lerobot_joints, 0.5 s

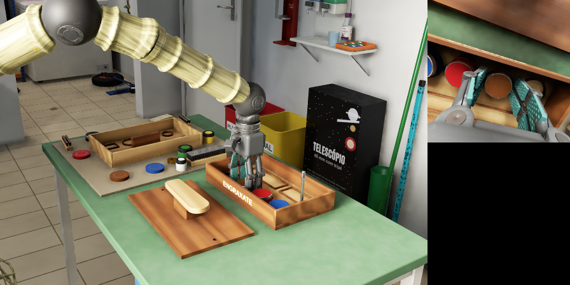R joints 125 34 18 76 -42 -59 0, 866 -469 36, -1 0 -100, -13 99 0, 58. Torso joints 527. Camera 291 -1533 633, 38 85 -37, 91 -41 0
{"j1.pos": 125.4, "j2.pos": 33.7, "j3.pos": 18.3, "j4.pos": 75.6, "j5.pos": -41.7, "j6.pos": -58.6, "j7.pos": 0.4, "grip.pos": 52, "t1.pos": 527.0}

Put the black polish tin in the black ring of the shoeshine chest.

{"j1.pos": 131.9, "j2.pos": 32.5, "j3.pos": 17.9, "j4.pos": 82.4, "j5.pos": -41.9, "j6.pos": -59.4, "j7.pos": 5.1, "grip.pos": 52, "t1.pos": 526.4}
